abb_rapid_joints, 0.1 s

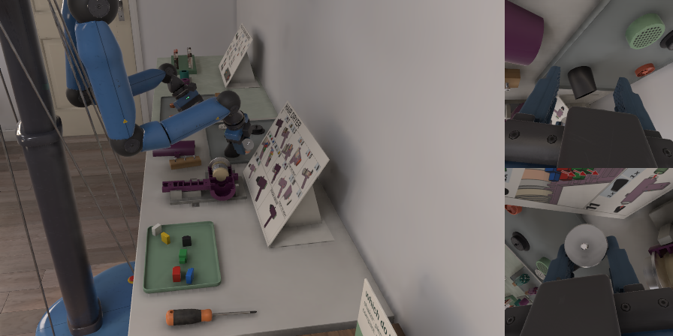R joints -9 0 106 18 -81 53, 503 -83 108, 35 36 -87, -59 -63 -50, 42. L joints 11 -17 117 28 -76 92, 433 181 99, 48 -37 -80, 87 32 37, 67. Torso joints 793. Base. Camera 25 -1393 802, 32 81 -49, 93 -36 1
T_ROB_R: MoveAbsJ [-8.7,-0.5,105.8,17.9,-81.1,52.9], vmax, fine, tool0;
T_ROB_R: g_MoveTo 42.1;
T_ROB_L: MoveAbsJ [11.1,-16.5,116.6,28.0,-75.5,92.1], vmax, fine, tool0;
T_ROB_L: g_MoveTo 66.9;
Set_torso [793.0];
Set_base [0.0,0.0,0.0];

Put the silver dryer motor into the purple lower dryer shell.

T_ROB_R: MoveAbsJ [4.2,-4.2,108.4,33.4,-88.4,60.7], vmax, fine, tool0;
T_ROB_R: g_MoveTo 32.4;
T_ROB_L: MoveAbsJ [11.1,-16.6,116.7,27.9,-75.5,92.2], vmax, fine, tool0;
Set_base [0.0,0.2,0.0];
